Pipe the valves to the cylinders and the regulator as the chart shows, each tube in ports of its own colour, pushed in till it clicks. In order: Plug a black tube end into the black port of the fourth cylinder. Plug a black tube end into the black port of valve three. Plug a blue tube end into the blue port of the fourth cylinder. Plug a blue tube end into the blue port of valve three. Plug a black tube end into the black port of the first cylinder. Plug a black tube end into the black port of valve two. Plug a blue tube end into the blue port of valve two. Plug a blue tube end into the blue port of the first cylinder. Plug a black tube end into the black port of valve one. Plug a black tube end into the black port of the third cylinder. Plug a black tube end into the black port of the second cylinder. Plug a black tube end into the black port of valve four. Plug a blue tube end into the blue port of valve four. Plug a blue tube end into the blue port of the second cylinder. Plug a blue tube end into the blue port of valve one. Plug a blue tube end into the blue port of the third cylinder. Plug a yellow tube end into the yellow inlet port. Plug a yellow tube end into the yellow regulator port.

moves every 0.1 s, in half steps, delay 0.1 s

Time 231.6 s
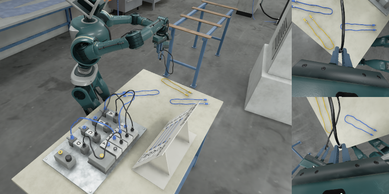C541 R533688588505600497444500417011e495632524 L544712611496581441400500507012e489672691

R453534578485430468500 L528484535497520500500
R453532575489432466500 L527484534497520500500
R454532573495434465500 L527482534497518500500
R455532572499434466500 L527484534497518500500
R455532572503434467500e497494523 L527486534497518500500
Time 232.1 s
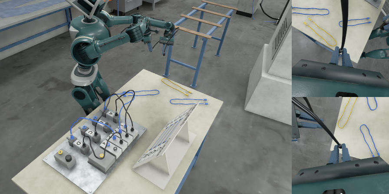C541 R521697608538592502505500400011e494629534 L551707620485579440403500525012e492671686

R454532573509432466500 L527486534497520500500
R457530570512436469500 L525484533497520500500
R460528563513442474500 L523486529497516500500
R470522548511454480500 L518490522499512502500
R478514534508468486500 L513492516500508500500
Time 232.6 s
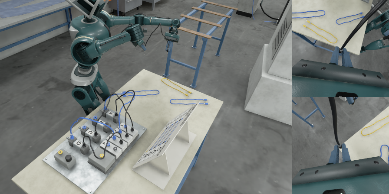C541 R511704626551578535557500418011e495632538 L557704628474577441408500540012e498668676

R489506517505484494500e502502501 L507496508500504500500
hold
hold
hold
hold
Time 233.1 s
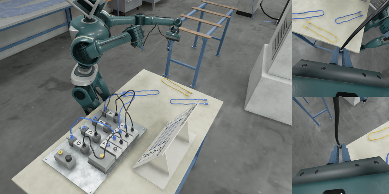C541 R509705628551576540563500422011e495632539 L558703629473577442409500542012e499667674

hold
hold
B500499498
R500500500501500498500 B500497492
B501494483
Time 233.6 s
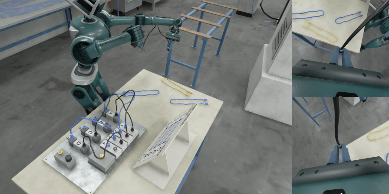C541 R510705627551576540562500421011e495632537 L559703628473577442410500543012e500667672

B501491474
B501487466
B501484458
B501482451
B501480444
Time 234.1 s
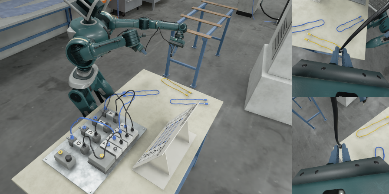C541 R514705606556576533551500414011e488632519 L563703600465577446416500555012e510667652

B501477438
B501475432
B501473427
B501472424
B501471420
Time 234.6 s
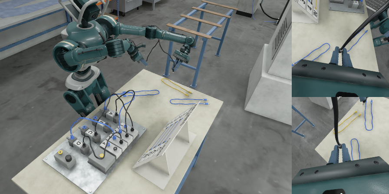C541 R515705566563576517527500404011e466632489 L560703548452577457433500574012e523667611

B501471419
B501470418
B501470416
B501470417
B501471420
